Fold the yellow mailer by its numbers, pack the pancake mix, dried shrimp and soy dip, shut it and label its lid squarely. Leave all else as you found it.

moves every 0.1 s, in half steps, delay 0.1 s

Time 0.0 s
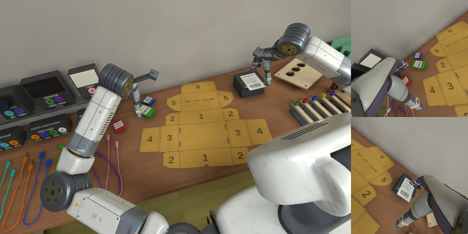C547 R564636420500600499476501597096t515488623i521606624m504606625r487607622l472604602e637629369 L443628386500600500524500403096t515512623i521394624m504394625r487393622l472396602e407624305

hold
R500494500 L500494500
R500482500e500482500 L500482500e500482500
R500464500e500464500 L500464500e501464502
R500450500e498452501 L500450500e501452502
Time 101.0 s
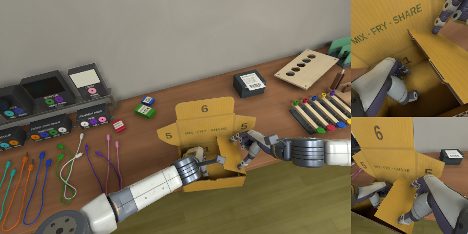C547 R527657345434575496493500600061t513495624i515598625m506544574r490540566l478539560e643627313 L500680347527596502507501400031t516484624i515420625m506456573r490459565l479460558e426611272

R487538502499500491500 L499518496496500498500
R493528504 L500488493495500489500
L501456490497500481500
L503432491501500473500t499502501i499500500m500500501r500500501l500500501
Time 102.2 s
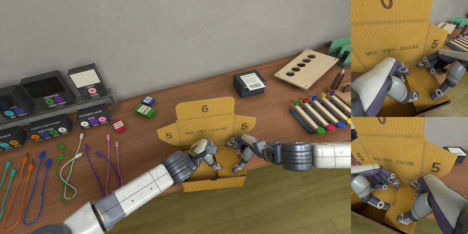C547 R524663346438579495493501600060t517496624i515598625m506544574r490540566l478539560e639629314 L512662344561579503506498400034t515487625i515420626m506457574r490459566l478461559e422610265

hold
Rt496500500i499499501
hold
Rt496500499i499499500
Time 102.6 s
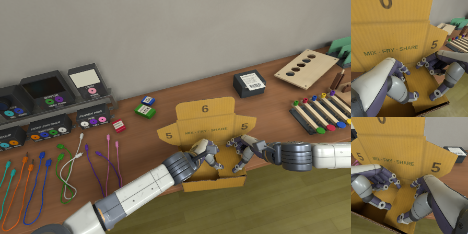C547 R524663345438579495493501600059t516497625i515598626m506544574r490540566l478539560e639629314 L512662344561579503507499400034t515487625i515420626m506457574r490459566l478461559e422610265

Rt497500500i499500500 L499504503
Rt499505501i500496501m500500499r500500499l500500499
Rt499511501i500490501m500500497r500500497l501500497
Rt499512501i500489501
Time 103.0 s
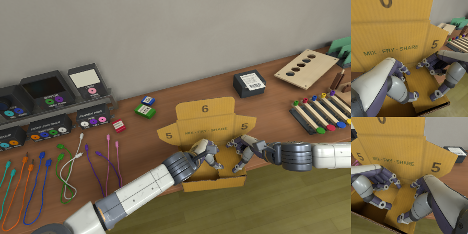C547 R524663345438579495493501600059t516497625i515597626m506544574r490540566l478539560e639629314 L512662345561579503507499400034t515487625i515420626m506457574r490459566l478461559e422610265

Rt499511501i500490501m500500497r500500497l501501497
Rt499504500i500496500m500500497l500500498
Rt498499500i500499500m500500498 L508510502
Rt498493499i499506499m500500501r500500501l500500501 L522522500
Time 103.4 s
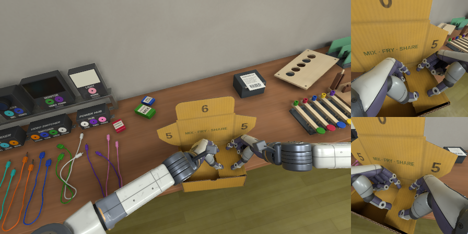C547 R524663345438579495493500600042t517508626i516587627m506544570r490540562l479540556e639629314 L512662345561579503507499400034t515487625i515420626m506457574r490459566l478461559e422610265

R514490500501502504500t498487499i499511499m500500504r500500502l500500503 L528536499
R534472501500502514500t498487498i499512498m500500505l500500504 L524540501
R564470503499502520500t499491498i500508498m500500503r500500502l500500502e580496465 L514534500
R594484505499500520500i500502499r500500502l500500501e605496445 L509518499
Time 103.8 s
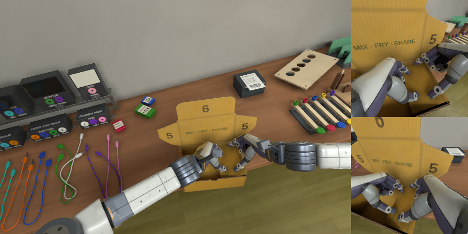C547 R528660346434575496494500600060t515495625i515598626m506544574r490540564l479539559e647629311 L517669345561579503507499400034t515487625i515420626m506457574r490459566l478461559e424615269

R584500505499500513500t500499500 Li500499499
R546502501
hold
Lt500500499
